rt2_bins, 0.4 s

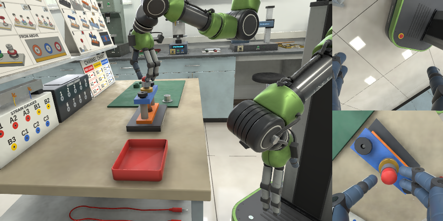R 541 -321 958, 0 0 -100, -18 98 0, 34, tips 0 -25 144, 12 26 145, -12 26 145. L 418 116 741, -30 7 -95, -94 -19 28, 126, tips 0 75 145, 12 -74 147, -12 -74 147. Base. Camera 884 341 1114, -50 -79 -36, -83 55 -5

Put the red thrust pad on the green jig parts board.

0 128 128 126 128 128 128 223 128 128 132 128 126 131 128 126 131 128 128 128 128 128 128 0 128 128 128 128 128 128 128 128 128 128 128 128
